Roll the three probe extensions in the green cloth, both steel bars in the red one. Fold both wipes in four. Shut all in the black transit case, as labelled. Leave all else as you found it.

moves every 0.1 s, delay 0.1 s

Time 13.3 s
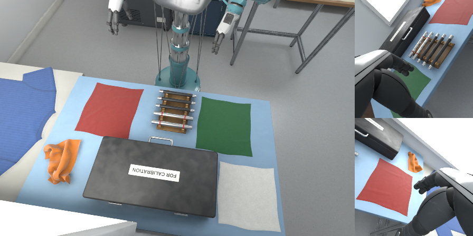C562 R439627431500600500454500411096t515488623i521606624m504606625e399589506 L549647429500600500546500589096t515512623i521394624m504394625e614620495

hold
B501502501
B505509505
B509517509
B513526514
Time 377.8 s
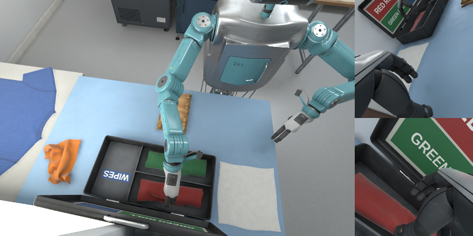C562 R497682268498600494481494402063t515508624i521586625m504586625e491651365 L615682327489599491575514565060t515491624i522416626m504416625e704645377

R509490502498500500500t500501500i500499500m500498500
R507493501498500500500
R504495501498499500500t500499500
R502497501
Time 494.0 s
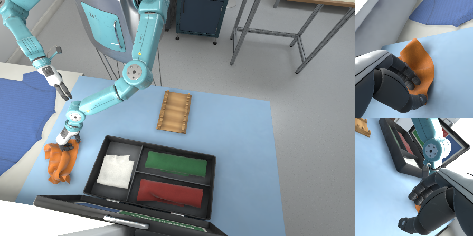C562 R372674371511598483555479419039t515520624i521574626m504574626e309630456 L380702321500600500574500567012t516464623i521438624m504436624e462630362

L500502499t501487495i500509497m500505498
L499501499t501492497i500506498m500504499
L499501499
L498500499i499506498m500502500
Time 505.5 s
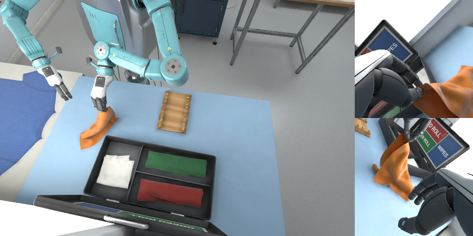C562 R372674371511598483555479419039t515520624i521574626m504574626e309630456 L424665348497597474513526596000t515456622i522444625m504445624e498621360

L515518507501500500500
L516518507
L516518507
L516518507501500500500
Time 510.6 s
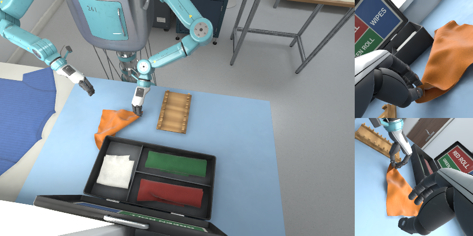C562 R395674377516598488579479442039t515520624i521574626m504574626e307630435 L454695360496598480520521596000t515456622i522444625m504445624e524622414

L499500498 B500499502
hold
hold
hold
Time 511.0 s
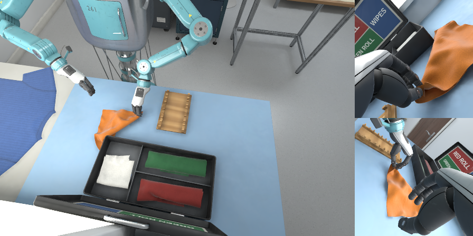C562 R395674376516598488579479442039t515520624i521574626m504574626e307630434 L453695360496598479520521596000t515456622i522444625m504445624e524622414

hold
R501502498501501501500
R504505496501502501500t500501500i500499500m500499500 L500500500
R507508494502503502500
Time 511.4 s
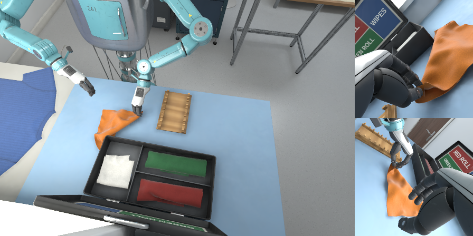C562 R396675376515598488579481441039t515520624i521574626m504574626e308630434 L453695360496598479520521596000t515456622i522444625m504445624e524622415

R508511493503504503500t500502500i500498500m500498500
R510513491503505504500t500504499i500497499
R511514489503505504500t500502500i500497500m500498500
R512515489504506504500t500503500i500497500
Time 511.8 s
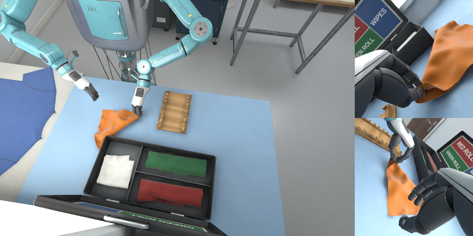C562 R400681372510599492575488435033t515523624i521571625m504572625e315633429 L453695360496598479520521596000t515456622i522444625m504445624e524622414

R512515489504506504500t501507499i500495499m500497499
R512516489503506504500t501500500i500499500m500499500
R511516489503506504500t500504499i500497499m500497499
R511516490503505504500t499499501i500500501m500498501
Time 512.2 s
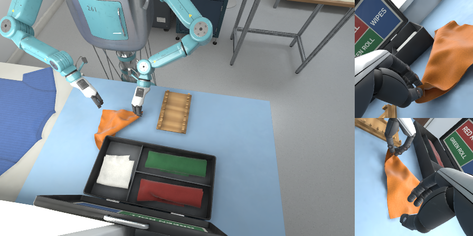C562 R405687367503600497570496428027t516526624i521568625m504570625e325636425 L453695360496598479520521596000t515456622i522444625m504445624e524622414

R509517491503504504500t500502500i500499500m500499500
R506517493t501509498i500495499m500497499
R504516496t500499500i500501500m500499500
R502512498
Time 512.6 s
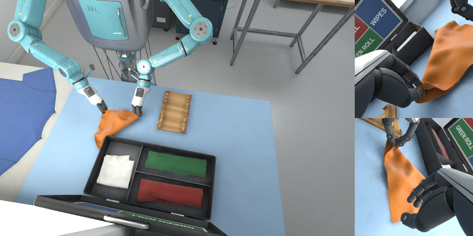C562 R407695364500600500567500426019t516531623i521565625m504567625e332638423 L453695360496598479520521596000t515456622i522444625m504445624e524622414

R501508499m500501501
R501504500
hold
hold
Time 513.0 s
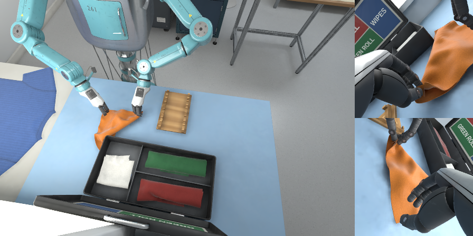C562 R408697364500600500567500426027t515526624i521568625m504568626e333639424 L453695360496598479520521596000t515456622i522444625m504445624e524622414

R500501499
R500503499
R501505499
R501506498
R501507498
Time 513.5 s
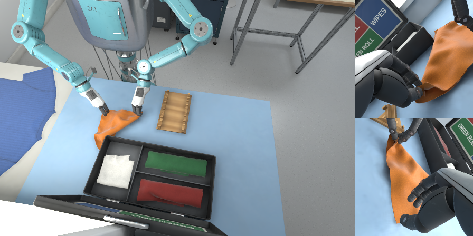C562 R408698364500600500567500426027t515526624i521568625m504568626e334639424 L453695360496598479520521596000t515456622i522444625m504445624e524622414

R501508498499500499500
R501508499
R501507500
R500506500
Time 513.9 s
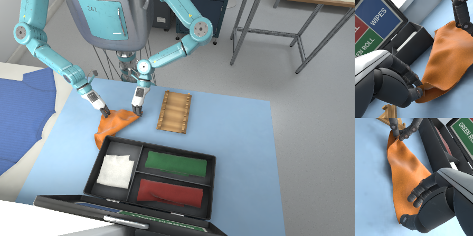C562 R408701363501600499567499426027t515526624i521568625m504568626e335641424 L453695360496598479520521596000t515456622i522444625m504445624e524622414

R500504500
hold
hold
hold
R499503500499500499500t500502500i500498500m500499499
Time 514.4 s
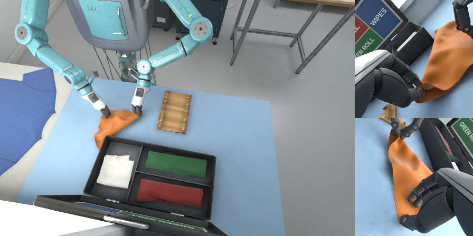C562 R409702363501600499567499426027t515526624i521568625m504568626e335641424 L453695360496598479520521596000t515456622i522444625m504445624e524622414

R500503500t500505499i500497499m500498499
R500503500t501511498i500493499m500496499
R501503499t502517495i500490497m500494498
Rt500497501i500501501m500499501
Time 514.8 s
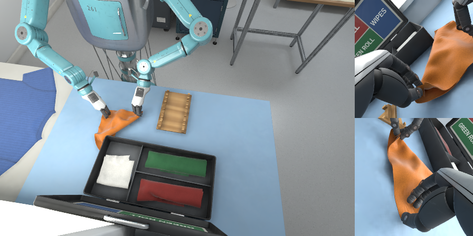C562 R409703363501600498567498426011t516536622i521561624m504563624e335641425 L453695360496598479520521596000t515456622i522444625m504445624e524622414

R501501499t499493502m500502501
R501501499t499498501i500500501m500500501
R501502499t501510498i500492498m500496499
R501502499t502516495i499488496m500494498
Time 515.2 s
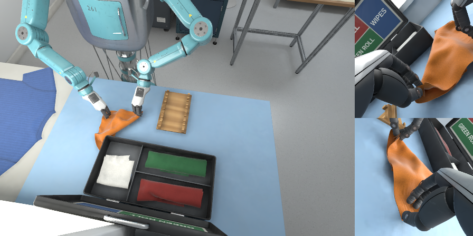C562 R409703362502600498567497426010t516536622i521560624m504562625e336641425 L453695360496598479520521596000t515456622i522444625m504445624e524622414

R501502498m500495498
R502501497t500508497i500494498m500496499
hold
hold
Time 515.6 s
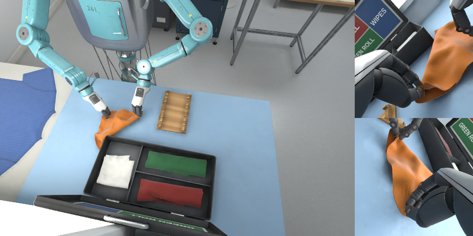C562 R410703361502600498567498426000t516544620i521554623m504557623e337641424 L453695360496598479520521596000t515456622i522444625m504445624e524622414

Rt501507498i499494499m500498500
hold
Ri499494498m500498500
Rt501509497i500493497m500497500
Ri500492497
hold
Rt501509496m501498499
Ri499491497
R500499500t501510496
R500497500
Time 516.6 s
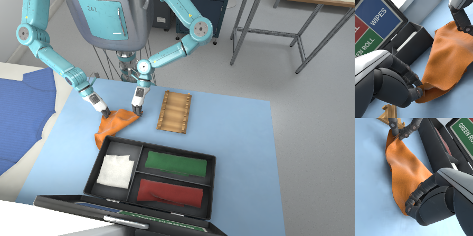C562 R410703361502600498567497426000t516545621i520554624m505553623e337641424 L453695360496598479520521596000t515456622i522444625m504445624e524622415

R500493500
R500489500m500498500
R500490500
R500494499i500490496
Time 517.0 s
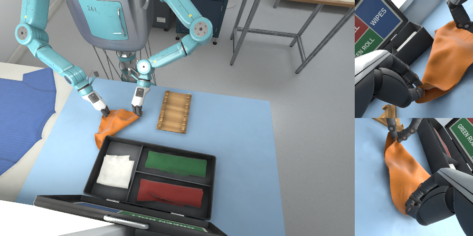C562 R410700361502600498567498426000t515545621i520554624m505552623e336640424 L453695360496598479520521596000t515456622i522444625m504445624e524622414

Rt500493503i501501501m499502502
Rt500496503i501498501m499499502
hold
Rt500502501i500496500
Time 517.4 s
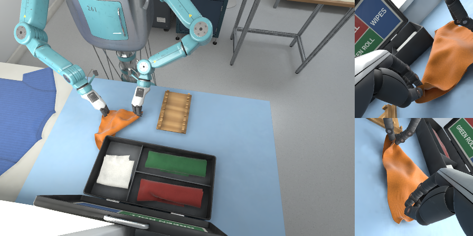C562 R410699361502600498567498426000t515541624i521554625m504552625e336639423 L453695360496598479520521596000t515456622i522444625m504445624e524622414

R500500500500501500500t501500500i500499500m501500500
R500500500500502500500t500499500i500500499m500502500
R499500501500504500500i500501500e499499500
R498500501500506500500t500494500i500506500m500507500
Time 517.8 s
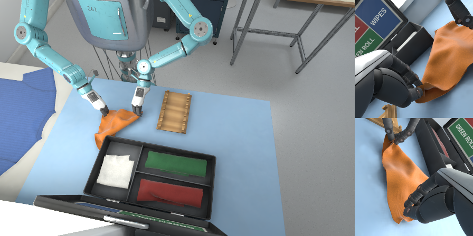C562 R410699361502600498565498424000t515540624i521553625m504552625e336640423 L453695360496598479520521596000t515456622i522444625m504445624e524622415

R497499500500508500500t500497500i500503500m500504500
R498500500500510500500t500493500i500507500m500508500
R497499499500512500500t500498500i500503500m500502500
R497499500500512500500t500493500i500507500m500507500
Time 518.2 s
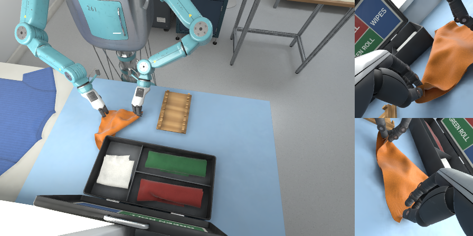C562 R409698361501600498555498417009t515535624i522559625m504559625e336641425 L453695360496598479520521596000t515456622i522444625m504445624e524622415

R497499501500512500500t500498500i500502500m500502500
R497500500500511501500t500493500i500507500m500507500
R498500500500510501500t500498500i500502500m500502500
R499500500500507500500t500493500i500507500m500506500
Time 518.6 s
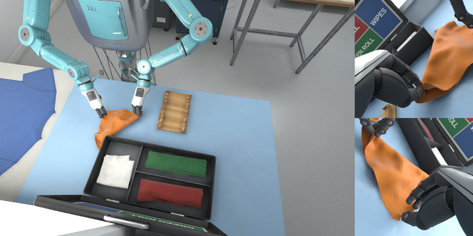C562 R407698361501600498540498408020t515530624i522565625m504565625e338644426 L453695360496598479520521596000t515456622i522444625m504445624e524622415

R499500500501505500500t500493500i500506500m500506500
R499500500
hold
hold
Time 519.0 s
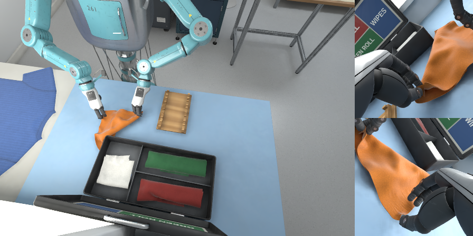C562 R407698361500600499534499406034t515523624i522571625m504571625e338644427 L453695360496598479520521596000t515456622i522444625m504445624e524622415

hold
R501501500499500500500
R502502500
R503504499499500499500
R503505498t500501500
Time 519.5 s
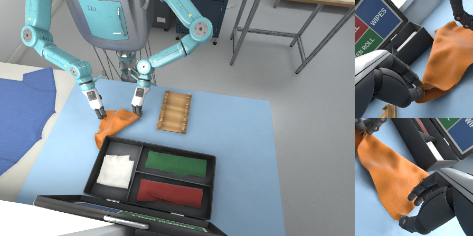C562 R408699361501600498534498406034t515522624i522571625m504571625e339645427 L453695360496598479520521596000t515456622i522444625m504445624e524622415

R503506498498500499500
R503506498
R503506499
R502506500
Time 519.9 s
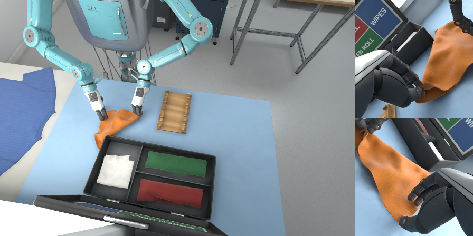C562 R409701360502600496534496406033t515523624i522571625m504571625e340646427 L453695360496598479520521596000t515456622i522444625m504445624e524622415

R501505500
R500504500
Rt501500500
hold
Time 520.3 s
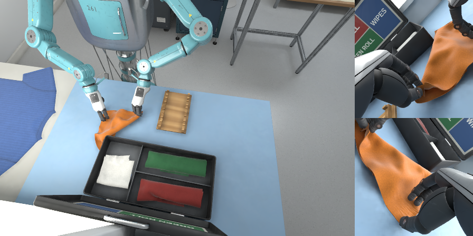C562 R409702360502600496534496406033t514523624i522571625m504571625e341646428 L453695360496598479520521596000t515456622i522444625m504445624e523622415

hold
Rt501502500i499498500m500499500
R500504499t502509499i499494499m500497500
Rt502516497i499490498m500495499
R500504498t502519495i500488497m500493498
R500503498499500500500t501515496i500490497m500494498
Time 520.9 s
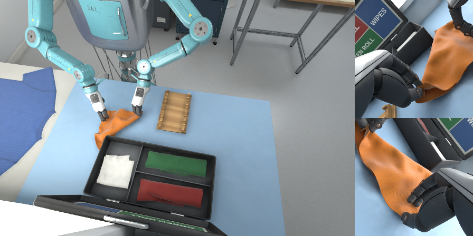C562 R410703360502600496534496406012t516537621i521561623m504566624e342646427 L453695360496598479520521596000t515456622i522444625m504445624e523622414

Ri500493498m500495499
R500501499m500496500
Rt500503499m500497500
R501501498m500497500
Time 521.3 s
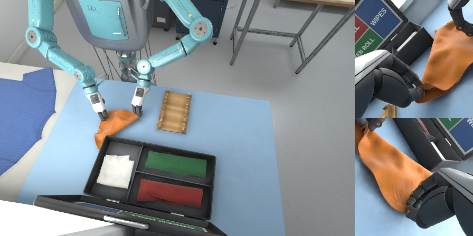C562 R410703359502600495534495406001t516543620i521557622m504561623e342646427 L453695360496598479520521596000t515456622i522444625m504445624e524622415

Rt500503500i500496500
R501501499
R500501499t500502500
R500501499t500500501i500498500m500499501
Rt500498501i500500501m500500501
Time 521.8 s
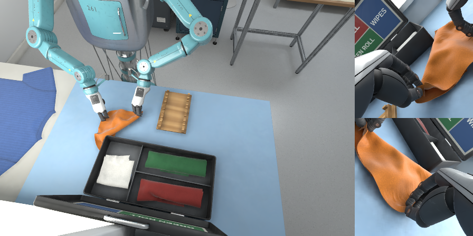C562 R410703358502600495534495406000t516542621i521556624m504559624e342646427 L453695360496598479520521596000t515456622i522444625m504445624e524622415

Rt500496502i500501501
Rm500500501
Rt500496502
R500502498499500500500t500494502i500503501m500501501
R501501497t499492502i500504501m500503501
R501501496498500499500t499489502i500507501m500506501
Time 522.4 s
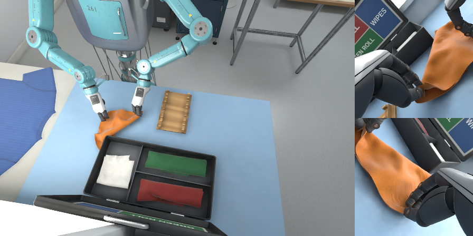C562 R410702358502600494534494406005t516539623i521558625m504560625e343646427 L453695360496598479520521596000t515456622i522444625m504445624e524622415

R501501496498500499500t499492501i500504500m500502500
R500501496498500499500t500489501i500505500m500504500
R500501496497500499500t500492501i500502500m500501500
R501501496t500489501i500504500m500504500
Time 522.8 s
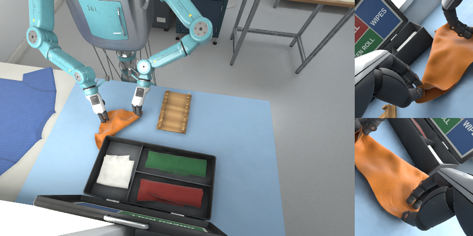C562 R411702356504599491534490407020t516530624i521564625m504564625e343646427 L453695360496598479520521596000t515456622i522444625m504445624e524622415

R501501497498500500500m500503500
Rt500492501
R499502499
R499503499503500501500
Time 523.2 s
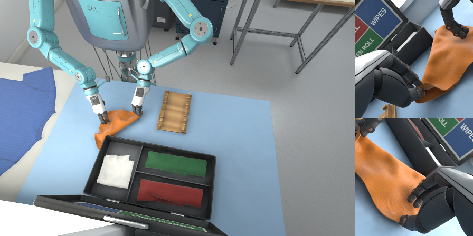C562 R411701355504599489534488407028t515524624i521567625m504567625e344646427 L453695360496598479520521596000t515456622i522444625m504445624e524622414

R500504499507500502500t499497500e506492491
R500505499508500503500t499498500
R500504499507500503500
R499504499505500502500t500502500i500499500m500499500
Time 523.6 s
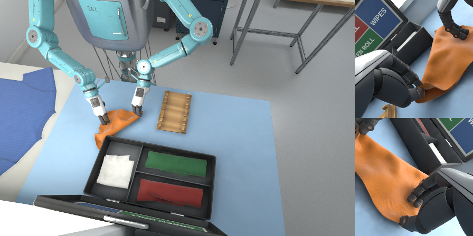C562 R411702354500600499534499406028t515524624i521567625m504567625e347643423 L453695360496598479520521596000t515456622i522444625m504445624e524622414

Rt501507499i500496499m500497499
Rt501512498i500494499m500496499
hold
Rt500505499
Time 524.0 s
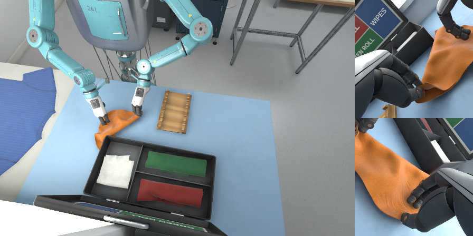C562 R411703354500600501534501406015t516533623i521562624m504563624e347642423 L453695360496598479520521596000t515456622i522444625m504445624e524622414

Rt499500500
Rt499497501i500501501
Rm500500501
Rt500497501
R500502500t500497501i500502501
Rm500501500
R500502499i500503501
R500503498t500500501i500501501m500500501
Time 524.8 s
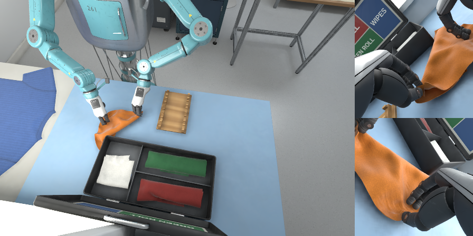C562 R412702354500600501534501406016t515531624i521561625m504563625e348642423 L453695360496598479520521596000t515456622i522444625m504445624e524622414

R500503498t500502500i500499500m500499500
R500503498t501508498i500495498m500497499
R500503498t501515496i500491497m500495498
R500503498t501515495i500491497m500495498
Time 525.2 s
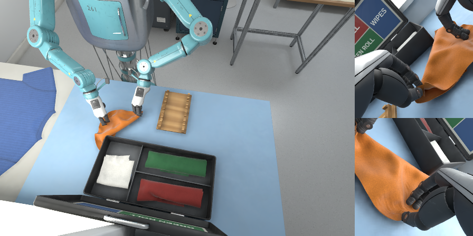C562 R412703353500600501534501406010t516535623i521558624m504561624e348642423 L453695360496598479520521596000t515456622i522444625m504445624e524622414

hold
Rt501506498m500498500
Rt500503499i500497499
Rt500502500i500498500m500500501
Rt500501500
R500501500t501508498i499494499m500498500
Rt501511496i499492497m500496499
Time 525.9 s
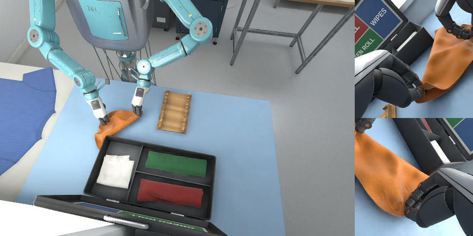C562 R412703353500600501534501406000t516541622i521554624m504557624e349642422 L453695360496598479520521596000t515456622i522444625m504445624e524622414

Rt501512496i499491497
Rm501497499
Rt502512495i500490496m501497499
Rt502513495
Rm500497499
hold
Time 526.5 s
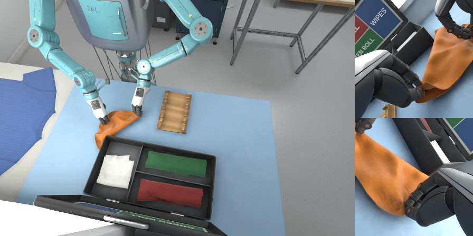C562 R412703353500600501534501406000t515543622i522552624m505554623e349642422 L453695360496598479520521596000t515456622i522444625m504445624e524622414

hold
Rm500496499
hold
R499501500
R499499500i499492497
R499497501
R499493502
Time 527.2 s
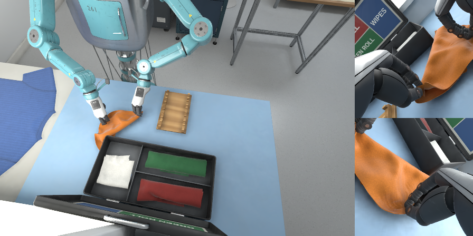C562 R412702353500600501534501406000t515544622i522551623m504554624e348642422 L453695360496598479520521596000t515456622i522444625m504445624e524622414

R498491503
R498491503t502512495
R499494502
R500496501
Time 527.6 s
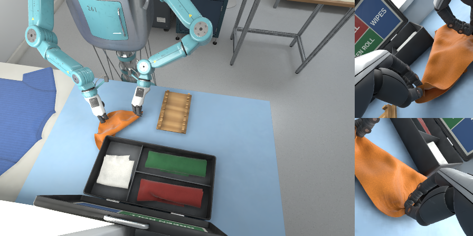C562 R411699354500600501534501406000t515544622i522551624m504554624e346641422 L453695360496598479520521596000t515456622i522444625m504445624e524622414

hold
R500499500
hold
hold
R498497501 L499498499500501500500
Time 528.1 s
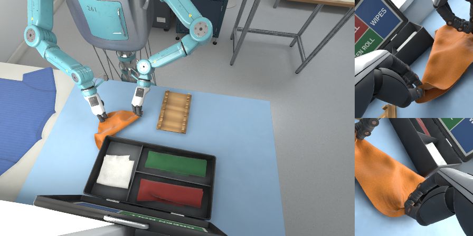C562 R411698355500600501534501406000t515544622i522551624m504554624e346641422 L453695360496598479520521596000t515456622i522444625m504445624e524622414

R495493501499500500500 L498494498500503500500
R492489502498499500500 L497490496500505500500
R490486503498499499500 L496488495501506500500
R488483503498499499500 L495484494501508500500
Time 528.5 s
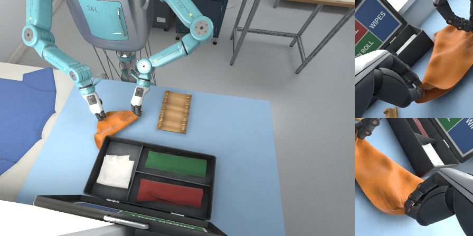C562 R409694355500600499535499406000t515544622i522551624m504554624e341641423 L452692359495598480525521595000t515456622i522444625m504445624e524619414

R486481503498498499500 L493482494501509500500
R485481502498498499500e479492501 L491480494501509499500
R485480502498499499500e479491501 L489480495501508499500
R485480501498499499500 L488480495501508500500
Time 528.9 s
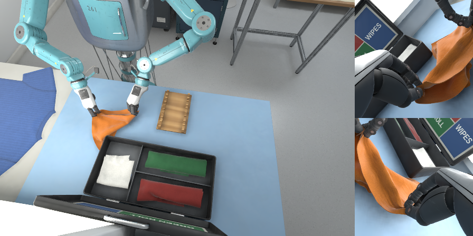C562 R403686356502600495537495407000t515544622i522551624m504554624e332638424 L449684356493598482537519591000t515456622i522444625m504445624e525613412

R485480501498498499500 L487481496500507500500
R484480501 L486480497500507500500
R484481501499499500500 L485481497500507500500
R484481500499498499500m500496498 L486481496500506500500e493485491
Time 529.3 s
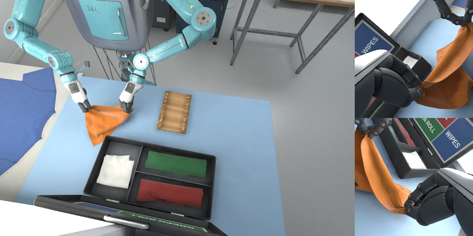C562 R396678357503600493539492408000t515544622i522551624m504554624e324635425 L443676355491598483547519586000t515456622i522444625m504445624e523609409

R485481500498498499500 L486481497501506500500
R484480501 L485481497501506500500
R484480501499499500500 L485481497500506500500
R484481500499498499500 L485481497500506500500
